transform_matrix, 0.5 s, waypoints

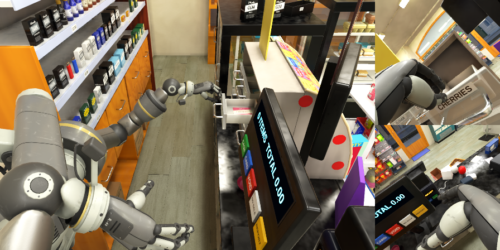R 420 -104 1387, 43 74 -52, 69 -64 -35, 81, tips 13 -10 103, 18 89 104, 3 90 105, -11 90 102, -24 88 86. L 531 607 1169, 67 10 -73, -73 -11 -68, 5, tips 13 -31 104, 19 -48 105, 5 -49 105, -8 -34 55, -18 -33 50. Camera 478 -373 1755, -6 80 -59, 100 6 -2
right matrix: 0.588 0.685 0.429 0.420 0.207 -0.641 0.739 -0.104 0.782 -0.346 -0.519 1.387; gripper: 0.081; thumb: 0.013 -0.010 0.103; index: 0.018 0.089 0.104; middle: 0.003 0.090 0.105; ring: -0.011 0.090 0.102; little: -0.024 0.088 0.086
left matrix: 0.149 -0.725 0.672 0.531 -0.989 -0.109 0.101 0.607 0.000 -0.680 -0.733 1.169; gripper: 0.005; thumb: 0.013 -0.031 0.104; index: 0.019 -0.048 0.105; middle: 0.005 -0.049 0.105; ring: -0.008 -0.034 0.055; little: -0.018 -0.033 0.050

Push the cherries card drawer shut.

right matrix: 0.588 0.685 0.430 0.421 0.207 -0.641 0.739 -0.104 0.782 -0.346 -0.519 1.387
left matrix: 0.160 -0.637 0.754 0.580 -0.987 -0.103 0.123 0.608 -0.001 -0.764 -0.645 1.136; gripper: 0.006; thumb: 0.013 -0.030 0.104
